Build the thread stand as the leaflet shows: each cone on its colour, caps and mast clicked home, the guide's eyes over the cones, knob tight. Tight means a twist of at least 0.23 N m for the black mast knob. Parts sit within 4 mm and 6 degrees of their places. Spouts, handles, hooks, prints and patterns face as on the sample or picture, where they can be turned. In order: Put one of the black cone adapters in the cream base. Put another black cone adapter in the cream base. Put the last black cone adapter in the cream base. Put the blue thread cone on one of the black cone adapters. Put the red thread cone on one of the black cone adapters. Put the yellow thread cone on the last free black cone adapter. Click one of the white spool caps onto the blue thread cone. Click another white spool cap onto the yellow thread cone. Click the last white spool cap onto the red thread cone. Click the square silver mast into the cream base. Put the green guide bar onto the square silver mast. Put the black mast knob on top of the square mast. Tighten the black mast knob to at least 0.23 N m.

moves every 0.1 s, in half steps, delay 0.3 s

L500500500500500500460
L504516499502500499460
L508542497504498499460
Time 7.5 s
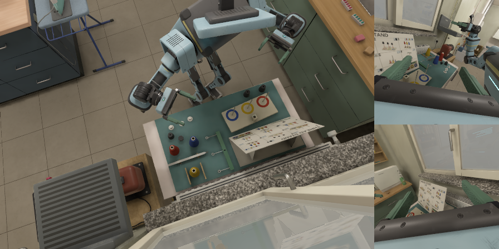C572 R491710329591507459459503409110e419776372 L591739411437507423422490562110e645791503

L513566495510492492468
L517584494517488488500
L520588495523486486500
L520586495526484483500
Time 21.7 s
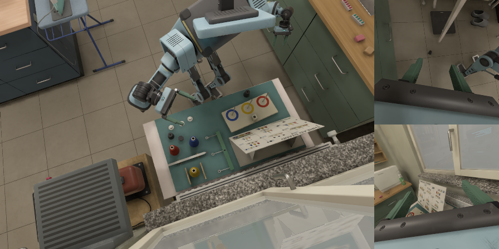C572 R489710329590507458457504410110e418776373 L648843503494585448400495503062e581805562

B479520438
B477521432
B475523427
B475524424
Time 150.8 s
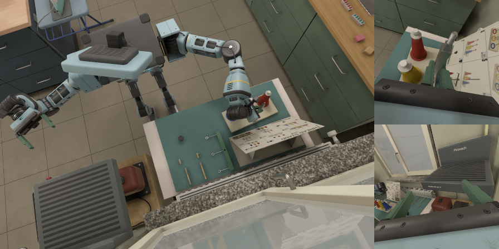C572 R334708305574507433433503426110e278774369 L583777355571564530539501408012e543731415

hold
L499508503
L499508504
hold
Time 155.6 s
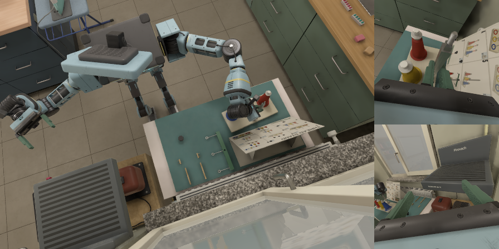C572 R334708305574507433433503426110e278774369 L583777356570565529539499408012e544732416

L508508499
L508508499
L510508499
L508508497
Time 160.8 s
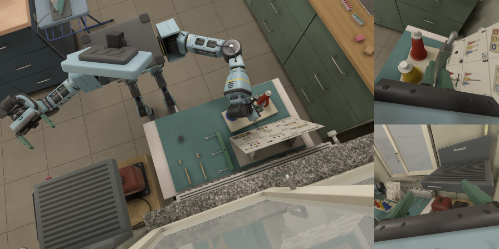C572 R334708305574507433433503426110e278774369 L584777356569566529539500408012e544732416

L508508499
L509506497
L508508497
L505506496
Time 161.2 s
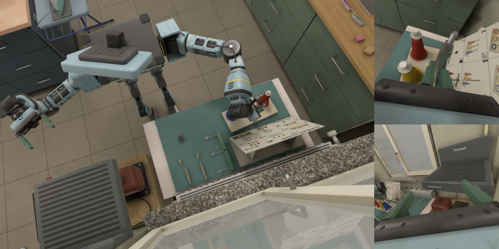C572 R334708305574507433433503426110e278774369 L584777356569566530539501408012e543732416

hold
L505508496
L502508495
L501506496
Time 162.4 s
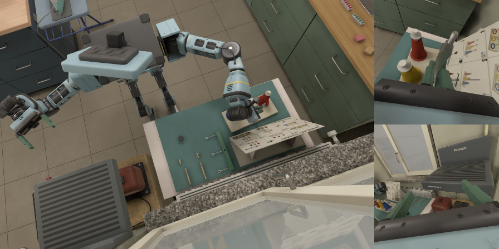C572 R334708305574507433433503426110e278774369 L583777355571563532540502408012e542732413

L494508496
L499508496
L499506498
hold
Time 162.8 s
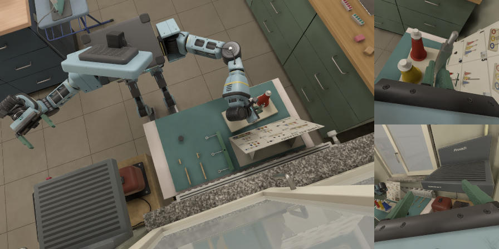C572 R334708305574507433433503426110e278774369 L583777355571562532540501408012e542732413

L499508498
hold
L497506499497500503500
L496508501
hold
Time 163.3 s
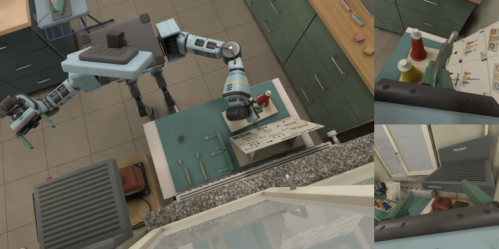C572 R334708305574507433433503426110e278774369 L583777355571563531540501408012e543732414

L496506501
L497506503
L499508504
hold
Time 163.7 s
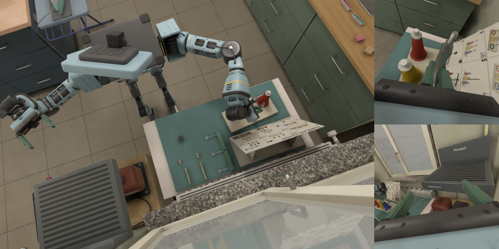C572 R334708305574507433433503426110e278774369 L583777355572563531540500408012e543732415

L503508501
hold
L504506499
L502508499501504504500
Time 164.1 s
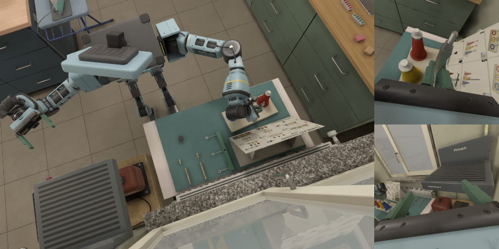C572 R334708305574507433433503426110e278774369 L583777356571563530539499408012e543732416

L502508499501502502500
L500508500501498502500
L501506502501492502500
hold
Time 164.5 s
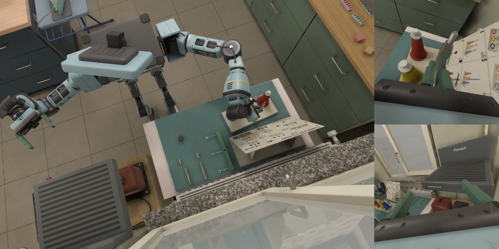C572 R334708305574507433433503426110e278774369 L583777355571564530539500408012e543732416

L502508499501502502500
L502508499501508502500
hold
L501506502499500503500
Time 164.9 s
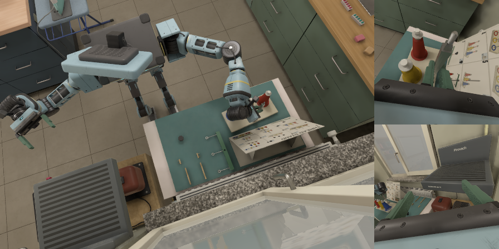C572 R334708305574507433433503426110e278774369 L583777355570564531541500409012e543733415

L501508502501494502500
L498508501501494502500
hold
L500508500501502502500
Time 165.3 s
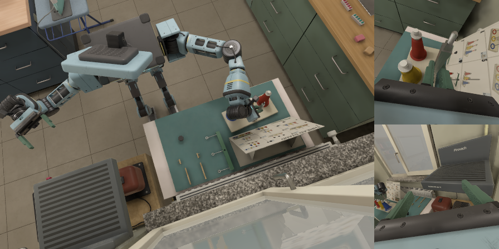C572 R334708305574507433433503426110e278774369 L583777356571564530539500408012e543733416

hold
hold
hold
L500508500499502504500
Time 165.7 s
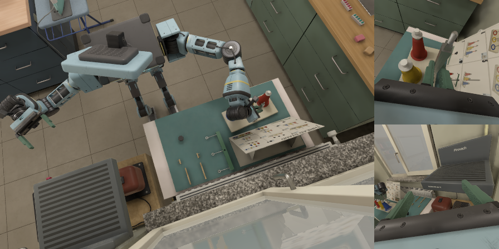C572 R334708305574507433433503426110e278774369 L583777355571563531540500409012e543733415

L500510500499504504500
L500514500
L500520500
L500524500
L500530500
L502534499
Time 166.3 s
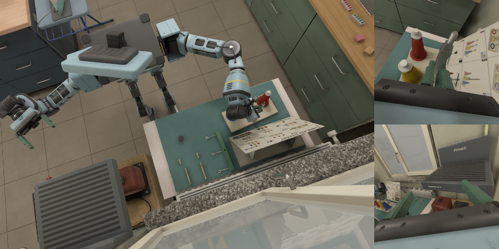C572 R334708305574507433433503426110e278774369 L583777355571564530539500408012e543733415

L502538499
L502542499
L504548499
L505504496500500500500
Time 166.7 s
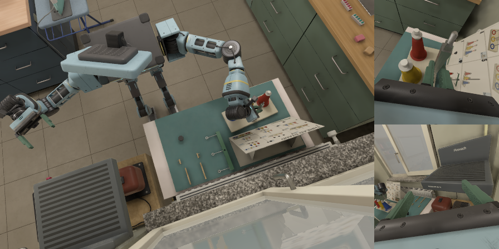C572 R334708306574507433433503426110e278774369 L583777355572563530539499408012e543733415

hold
hold
hold
hold
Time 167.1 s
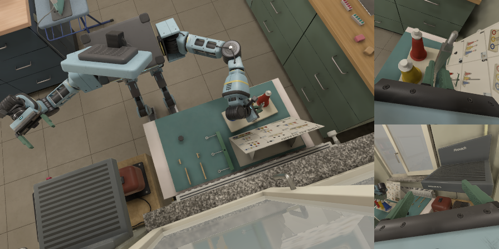C572 R334708305574507433433503426110e278774369 L583777355571563531539500408012e543733415

hold
L499502496
L499500498
L499498498
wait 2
L499498496500500500522
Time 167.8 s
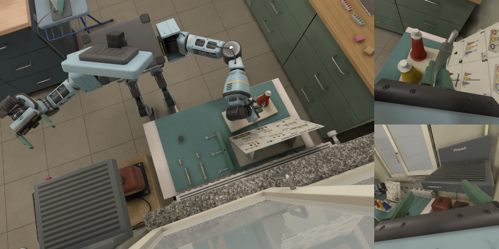C572 R334708305574507433433503426110e278774369 L583777355571563531540500408012e543733415

hold
L499500498
hold
hold
hold
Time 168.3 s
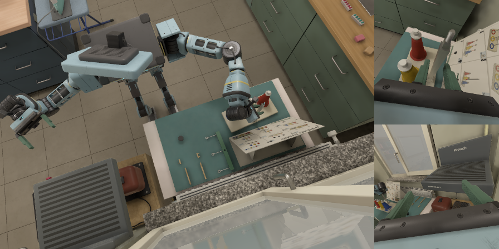C572 R334708305574507433433503426110e278774369 L583777355571563531540500408034e543733414

hold
L480484492500506500500
L460468482500512500500
L448462472500522500500
L444468467500532500504
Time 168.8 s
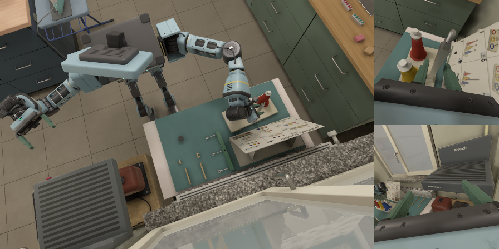C572 R334708305574507433433503426110e278774369 L583777355571563531540500408034e543733415

L443478465500538500500
L448484465500538500500
L448492467500538500500e500488506
L450496467500538500500e500488506
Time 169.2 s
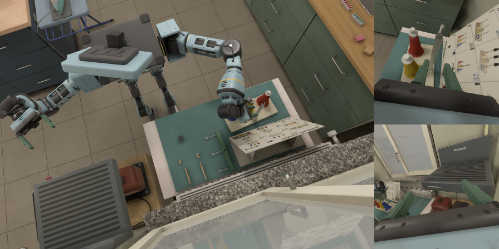C572 R334708305574507433433503426110e278774369 L571769348576563516521500402038e543729416

L450502467501538502500
L453508468501538502500
L455514469500538500500
L458520472500538500500
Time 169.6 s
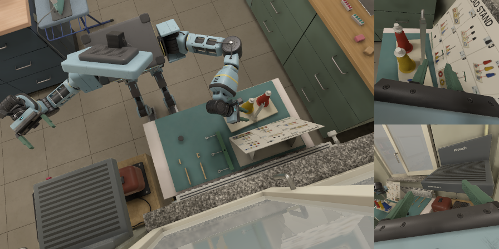C572 R334708305574507433433503426110e278774369 L560767341578563494492500400038e543727417

L461528473500538500500
L462532475501538502500
L464536477501538502500
L467540480500538500500e509514518
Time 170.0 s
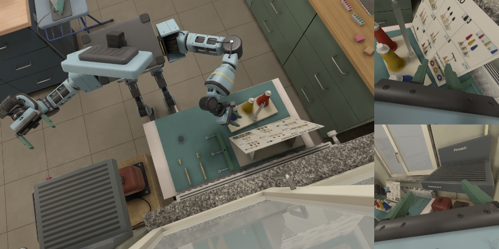C572 R334708305574507433433503426110e278774369 L550771335573563472464500407038e544729419

L470544481500538500500e509514520
L473546482500538500500e510518522
L475550483501538502500e510522522
L476552485501538502500e507522519
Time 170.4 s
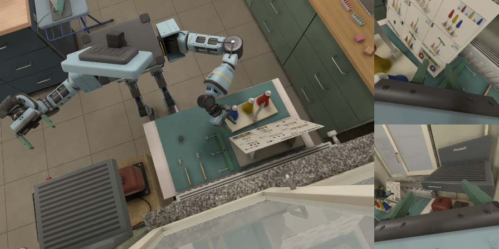C572 R334708305574507433433503426110e278774369 L544778330563563455442501419038e545732422

L473554484500538500500e509520518
L473558484500538500500e505524513
L474560481500536500500e505522509
Re498500501 L476564481501534502500e502522499
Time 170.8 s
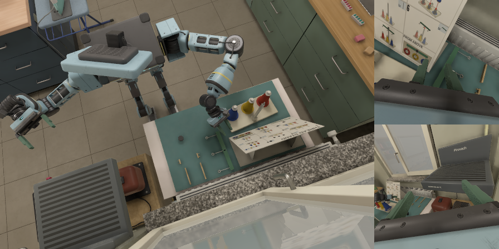C572 R334708305574507433433503426110e278774369 L538788326548564440421500438038e547736426

L484558480501526502500e500518494
L493546481498516501500
L499528490500508500500
hold
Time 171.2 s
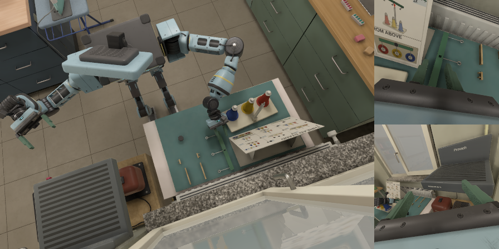C572 R334708305574507433433503426110e278774369 L532803322528564429407500464038e548742426

L500498500
hold
L501504497500500500496
L504520488
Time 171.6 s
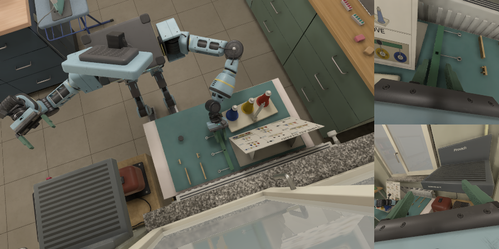C572 R334708305574507433433503426110e278774369 L532808320524564427405501469038e548743425

L508534480
L509540478
L508534480
L502520489
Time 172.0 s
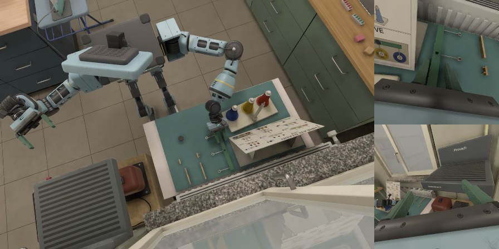C572 R334708305574507433433503426110e278774369 L532810319524564427405500469034e547744424

L501506497
hold
L501500502500500500466
L500500500
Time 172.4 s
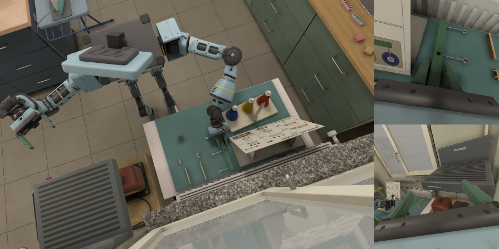C572 R334708305574507433433503426110e278774369 L534817315524564427405501469034e546748420

hold
hold
hold
hold
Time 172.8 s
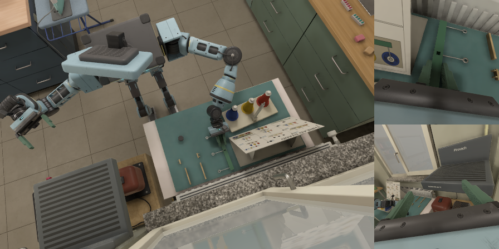C572 R334708305574507433433503426110e278774369 L534817315524564427405501469022e546748420

L498474501e501480504
L495444504e504466511
L488418508e505458520
L479408514e507460525
Re499500498 L472402516498502501500e505458526
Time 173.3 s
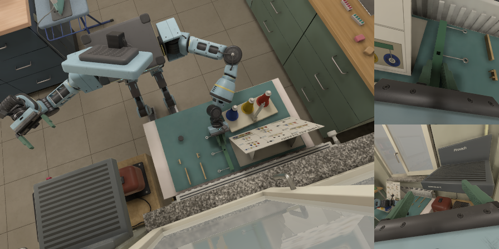C572 R335708305574507433433503426110e278774369 L534813315524564427405500469022e546747420

L467408522e502460525
L465402521500502500500
L463406521500502500500
L464406523500502500500
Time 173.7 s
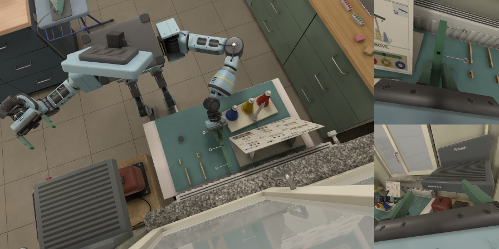C572 R334708305574507433433503426110e278774369 L529794318523564427405500470022e547738425

L462406524500504500500e495462515
L461406522
L461406522e496474506
L461406522500502500500e496484499
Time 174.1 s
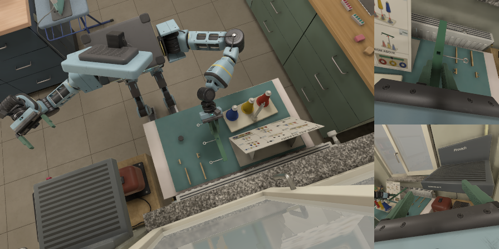C572 R335708305574507433433503426110e278774369 L519770324521564426404500472022e547728430

L461408522e496488495
L463408521500502500500e494486489
L465410521499502498500e492484484
L471424519e494490483
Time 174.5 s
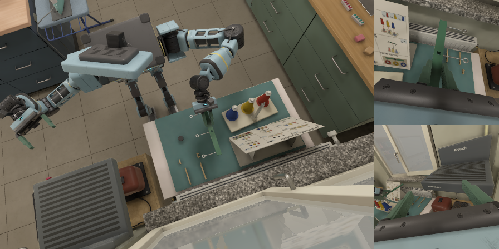C572 R334708305574507433433503426110e278774369 L512752328520564426404500473022e546724431

L476442515e491484486
L486466507
hold
hold
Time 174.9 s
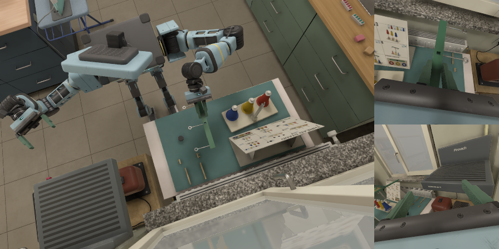C572 R334708305574507433433503426110e278774369 L505735333520564426403500475022e545721428

hold
hold
hold
B500501500
B500503500
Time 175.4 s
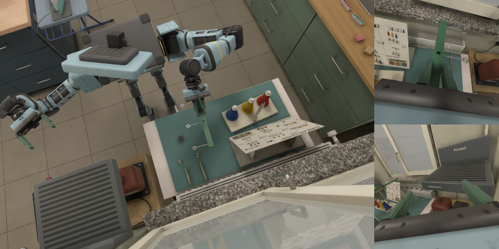C572 R334708305574507433433503426110e278774369 L503732333520564426403500474022e544719427

B500506500
L503500501 B501509500
B501511500
B501513500
B501516500
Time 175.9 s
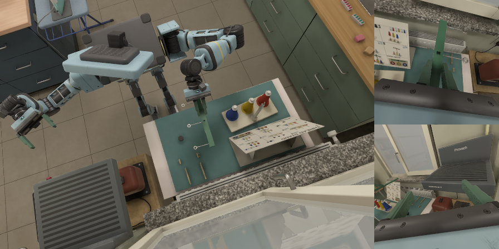C572 R336708306574507433433503426110e280774370 L505732334520564426403500474022e546719428

B501518500
B501520500
B501522499
B501524499
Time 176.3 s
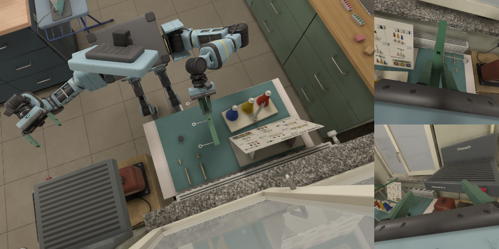C572 R343708308574507433433503426110e287774372 L512732336520564426403500474022e552719430

B502526500
B502528500
B502530500
B502532499
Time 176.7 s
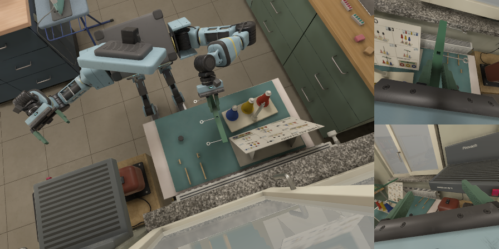C572 R353708311574507433433503426110e296774375 L522732339520564426403500475022e562719432

B502533499
B502534500
B502535500
B502537500
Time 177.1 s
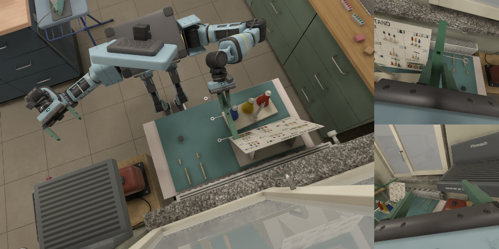C572 R366708315574507433433503426110e309774379 L535732342520564426403500475022e575719436

B502538499
B502538499
B502539499
B502540500
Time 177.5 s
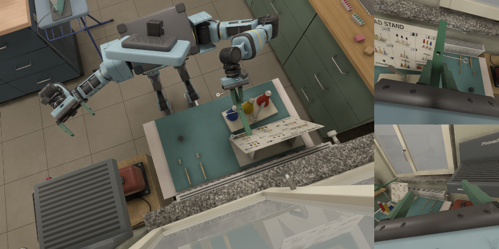C572 R379708318574507433433503426110e321774382 L548732346520564426403500475022e587719439

B503540500
B503540500
B502540499
B502540499
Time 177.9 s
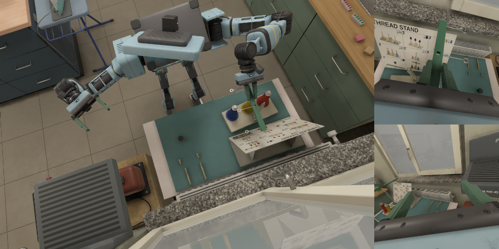C572 R395708323574507433433503426110e337774387 L564732351520564426403500475022e603719444

B502540500
B503539500
B503539499
B502538499
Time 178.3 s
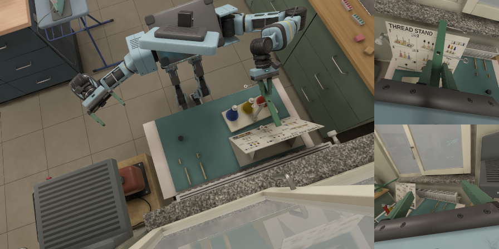C572 R414708329574507433433503426110e358774393 L583732356519564426403500475022e624719449

B502537500
B502536500
B502536500
B502534499
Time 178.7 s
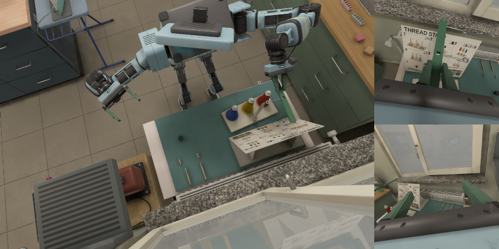C572 R430708334574507433433503426110e374774398 L599732360519564426403500475022e640719454

B502533499
B502531500
B502529500
B502527500
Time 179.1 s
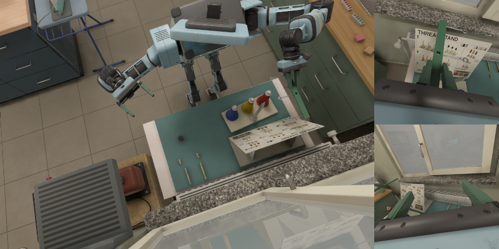C572 R444708338574507433432503426110e388774402 L614732364519564426403500475022e655719458

B501526499
B501524500
B501522500
B502520500
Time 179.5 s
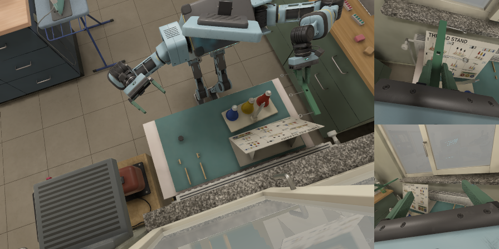C572 R455708341574507433432503426110e397774405 L624732367519564426403500475022e664719460

B501517499
B501515500
B501513500
B501510500
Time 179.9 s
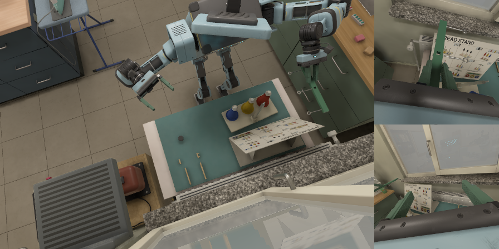C572 R464708343574507433432503427110e408774408 L634732370519564426403500476022e675719463

B500508500
B500505500
B500503500
hold
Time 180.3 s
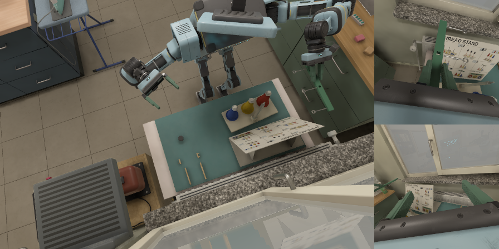C572 R469708345574507433432503426110e413774409 L638732371519564426403500476022e679719464

hold
hold
R492518496503500503500 L476502492
R489536493507500508500 L451506481500504500500
R487542492512498515500 L443506478500518500500
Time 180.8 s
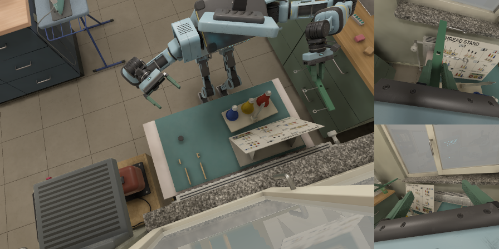C572 R469708345574507433432503426110e414774409 L639732371519564426403500476022e680719465

R487538494519498523500 L449504482500530500500
R491532499523498528500 L457504486498536501500
R494530500523498528500 L457504487498536501500
R490532497523498528500 L460504489500536500500e502506499
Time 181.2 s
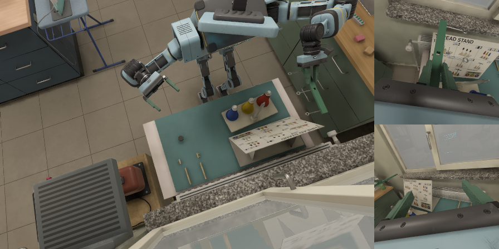C572 R467714344573515434433503426110e414775410 L630733368515564425402501481022e678718459

R488532496523498528500 L460502489500538500500
R487530498523500528500 L464502489498536501500
R489530500522500526500 L467504490498536501500
R489534498516498522500 L465502491500536500500
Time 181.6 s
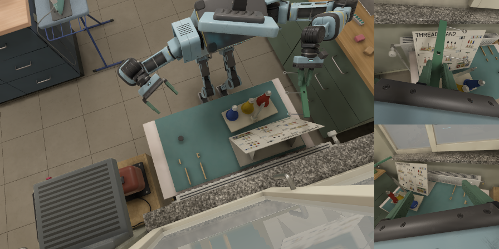C572 R466721343569541440434501425110e410765411 L621734365494564423400501508022e678720458

R488534496511498513500 L465502491500536500500
R490522497506500506500 L465504491500536500500
R497508499 L466504493498536501500
R500500500 L466504495498536501500
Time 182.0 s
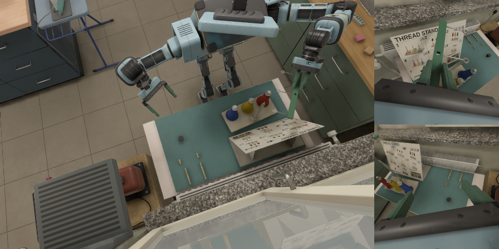C572 R463728343560561448434500424110e408756412 L614734363473564428406501535022e678723456

L466504495497538499500
L466506493499538498500e487510469
L466506493500536500500e487512469
L466508493500536500500e483514464
